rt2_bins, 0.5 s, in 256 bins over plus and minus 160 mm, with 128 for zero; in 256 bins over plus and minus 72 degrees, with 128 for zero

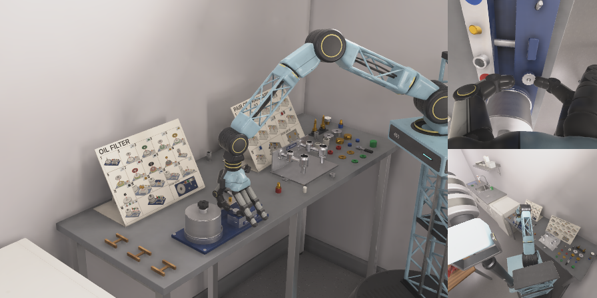R 852 -13 64, 0 1 -100, -53 85 1, 34, tips 0 -26 157, 30 123 159, 0 31 161, -30 123 159. Base. Camera 1494 1867 1209, -28 -87 -41, -95 30 1

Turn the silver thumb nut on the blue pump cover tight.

0 129 141 128 128 128 128 211 128 128 128 128 128 128 128 125 127 128 128 128 128 128 128
